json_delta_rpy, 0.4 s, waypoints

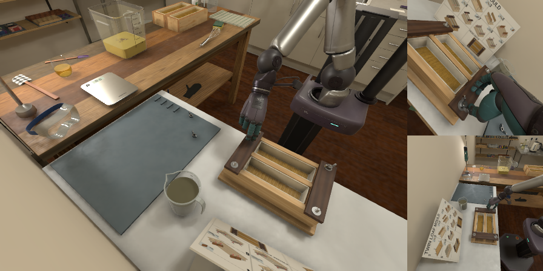R 453 -156 115, 0 0 -100, 96 29 0, 29, tips 14 30 123, 24 73 125, 7 74 126, -10 40 66, -21 39 60. Base. Camera 946 -46 625, -55 -35 -76, -59 81 5

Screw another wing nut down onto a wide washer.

{"arm": {"position": {"x": -12.8, "y": 27.8, "z": -2.0}, "rotation": {"roll": 0.0, "pitch": 0.1, "yaw": 0.0}, "grip": 0.43, "thumb": {"thumb_x": -3.1, "thumb_y": -11.4, "thumb_z": 1.3}, "index": {"index_x": 0.0, "index_y": 0.3, "index_z": 0.0}, "middle": {"middle_x": 0.0, "middle_y": 0.1, "middle_z": 0.0}, "little": {"little_x": 0.2, "little_y": 0.0, "little_z": 0.1}}, "base": {"forward": -0.1, "left": -0.3, "turn_left": 0.0}}
